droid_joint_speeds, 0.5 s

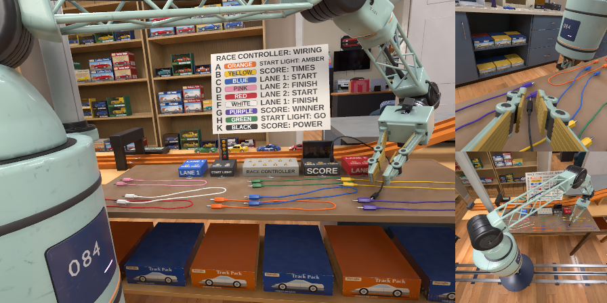R joints -37 79 52 -15 110 -13, 678 379 58, -54 -70 -47, -79 61 0, 20. Torso joints 200. Base. Camera 414 -307 303, -17 95 -25, 98 16 -7

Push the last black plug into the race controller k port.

[0.00, 0.02, 0.02, 0.00, -0.04, 0.01, 0.89, 0.000, 0.000, 0.000, 0.000]
